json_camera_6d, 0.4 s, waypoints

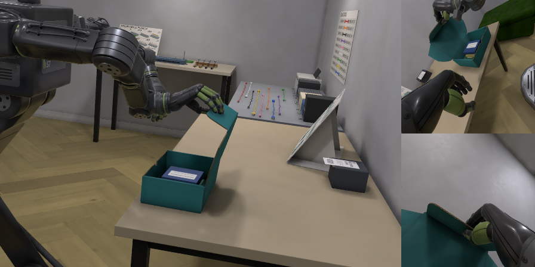R 51 -63 1312, 84 54 4, 53 -80 -27, 0, tips 14 41 124, 19 53 125, 3 52 125, -12 52 122, -29 51 110. L -174 -61 1657, -11 96 27, -61 -28 74, 24, tips 15 -27 124, 21 -67 126, 3 -67 126, -13 -67 122, -28 -70 109. Base. Camera 1293, 11 -96 -26
{"right": {"position": [0.051, -0.063, 1.312], "rotation": [0.117, -0.247, 0.962, 0.531, -0.803, -0.271], "gripper": 0.000, "thumb": [0.014, 0.041, 0.124], "index": [0.019, 0.053, 0.125], "middle": [0.003, 0.052, 0.125], "ring": [-0.012, 0.052, 0.122], "little": [-0.029, 0.051, 0.110]}, "left": {"position": [-0.174, -0.061, 1.657], "rotation": [-0.787, 0.081, -0.612, -0.607, -0.276, 0.745], "gripper": 0.024, "thumb": [0.015, -0.027, 0.124], "index": [0.021, -0.067, 0.126], "middle": [0.003, -0.067, 0.126], "ring": [-0.013, -0.067, 0.122], "little": [-0.028, -0.070, 0.109]}, "base": [0.000, 0.000, 0.000]}

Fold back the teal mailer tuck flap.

{"right": {"position": [0.053, -0.036, 1.321], "rotation": [0.117, -0.258, 0.959, 0.267, -0.922, -0.281], "gripper": 0.000, "thumb": [0.019, 0.074, 0.106], "index": [0.019, 0.036, 0.117], "middle": [0.004, 0.041, 0.119], "ring": [-0.011, 0.047, 0.120], "little": [-0.027, 0.047, 0.108]}, "left": {"position": [-0.174, -0.062, 1.657], "rotation": [-0.787, 0.082, -0.611, -0.607, -0.277, 0.745], "gripper": 0.025, "thumb": [0.015, -0.028, 0.124], "index": [0.021, -0.067, 0.125], "middle": [0.003, -0.067, 0.126], "ring": [-0.013, -0.067, 0.122], "little": [-0.028, -0.070, 0.109]}, "base": [0.000, 0.000, 0.000]}
